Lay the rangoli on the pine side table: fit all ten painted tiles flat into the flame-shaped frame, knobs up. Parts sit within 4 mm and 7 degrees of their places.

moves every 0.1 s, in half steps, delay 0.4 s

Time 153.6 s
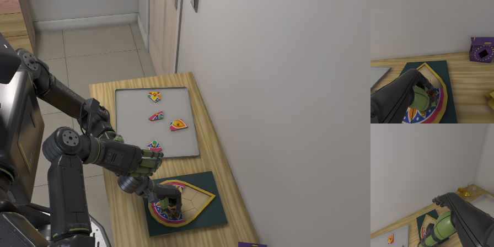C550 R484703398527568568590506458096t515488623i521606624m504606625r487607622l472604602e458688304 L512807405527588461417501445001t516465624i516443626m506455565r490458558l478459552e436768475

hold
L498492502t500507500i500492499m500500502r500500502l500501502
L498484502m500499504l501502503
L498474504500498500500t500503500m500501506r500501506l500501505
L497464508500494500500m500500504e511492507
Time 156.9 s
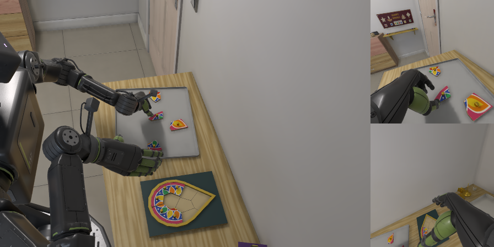C550 R484703399527568568590506458096t515488623i521606624m504606625r487607622l472604602e458688304 L485802516545589510522499403014t516474624i516432625m507457574r490460566l479461560e401758521

hold
hold
hold
L500498496
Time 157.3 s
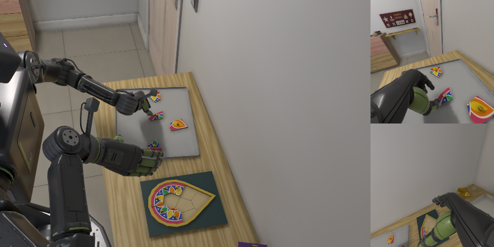C550 R484703399527568568590506458096t515488623i521606624m504606625r487607622l472604602e458688304 L484802518545589511524500403014t516474624i516432625m507457574r490460566l479461560e400758521

hold
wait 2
L510506501t500498500i500501500
L523516504t500494499i500506499m500500498r500500499l500500498
L526524503t500499500i500501500m499500500r499500500l500501500
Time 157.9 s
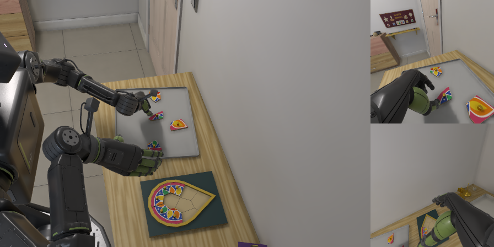C550 R484703399527568568590506458096t515488623i521606624m504606625r487607622l472604602e458688304 L484802517545589511524500403014t516474624i516432625m507457574r490460566l479461560e401759521

L526526503t500495499i500505499m500500499r500500499l500500499
L519522504t500497500i500503500m500500501r500500501l500500501
L510516503m500500501
L502506502500500500500t499498501i500502501
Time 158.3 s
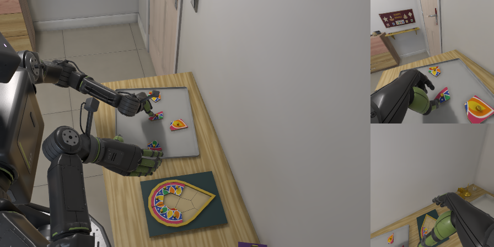C550 R484703399527568568590506458096t515488623i521606624m504606625r487607622l472604602e458688304 L487804518545589511524500403012t516472624i516433625m507457574r490460566l479461560e402760519

Lt499497500i500503500
Lt499496500i500504500
Lt500495500i500505500
Lt500496500i500504500
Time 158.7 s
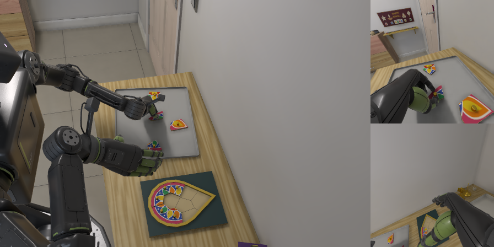C550 R484703399527568568590506458096t515488623i521606624m504606625r487607622l472604602e458688304 L491810519545589511524500403005t516468624i516438625m506457574r490460566l479461560e405762517

Lt501500500i500501500
Lt501496498i501504498m500500499r500500499l500500499
L500496498t501493497i501507497m500500497r500500497l500500497
L500494498i501506498l501500497
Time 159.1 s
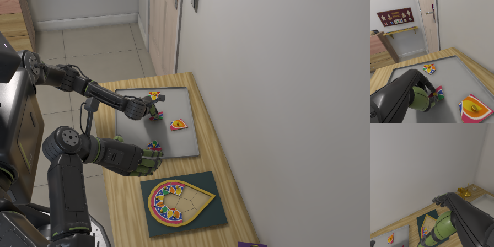C550 R484703399527568568590506458096t515488623i521606624m504606625r487607622l472604602e458688304 L491810519545589511524500403000t515464624i516441625m506457574r490460566l479461560e405762516

L498490498t500493498i501506498m500500497r500500497
L498484500m500500497r500500497l501499498
L498480500m500500497l500500498e503490512
L498474500m500500497r500500497l500500498
